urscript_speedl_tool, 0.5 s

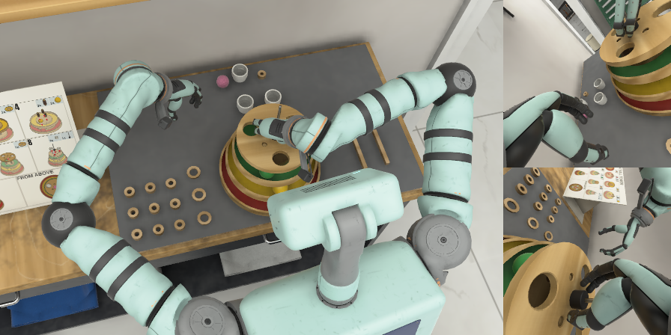R 103 1027 599, 17 88 44, -93 0 36, 37, tips 13 15 104, 20 64 105, 6 64 105. L -98 1043 664, 0 100 0, -71 0 -70, 44, tips 12 -11 105, 20 -68 106, 5 -67 105. Base. Camera 1226, 4 89 45, 100 -5 0

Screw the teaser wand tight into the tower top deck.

speedl(in_tool([-0.002, -0.005, 0.000, -0.84, 0.00, -1.59]), a=5) # right
rq_move(136) # right
set_thumb([0.000, 0.000, 0.000]) # right
set_index([0.000, 0.000, 0.000]) # right
set_middle([0.000, 0.000, 0.000]) # right
speedl(in_tool([0.001, 0.000, 0.000, 0.00, 0.00, 0.00]), a=5) # left
rq_move(116) # left
set_thumb([0.000, 0.000, 0.000]) # left
set_index([0.000, 0.000, 0.000]) # left
set_middle([0.000, 0.000, 0.000]) # left
set_base([0.000, 0.000, 0.000])
